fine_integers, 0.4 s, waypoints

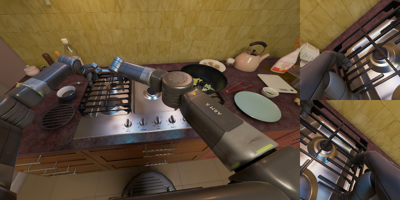R 641 111 89, 0 0 -100, 100 0 0, 68, tips 15 5 125, 24 88 125, 6 88 125, -10 40 66, -21 39 60. L 688 311 91, 0 0 -100, -100 0 0, 68, tips 15 -5 125, 24 -88 125, 6 -88 125, -10 -40 66, -21 -39 60. Base. Head -6 48. Camera 74 -6 557, 66 -7 -75, -10 -99 0
64096,11078,8946,-22199,-22224,-42,6772,1511,543,12461,2375,8840,12550,604,8790,12535,-968,4041,6627,-2138,3931,5964,68751,31136,9119,22194,-22231,-44,6777,1521,-530,12463,2359,-8825,12533,633,-8789,12509,-988,-4012,6649,-2134,-3928,6001,0,0,0,-1038,8382

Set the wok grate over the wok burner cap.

63783,10974,7520,-22180,-22215,-18,6824,1528,567,12457,2372,8860,12549,602,8810,12537,-971,4055,6631,-2147,3952,5969,68464,30957,7680,22177,-22218,-36,6784,1539,-529,12467,2357,-8831,12530,630,-8764,12534,-972,-4016,6681,-2094,-3931,6033,-2,-15,-2,-1039,8380
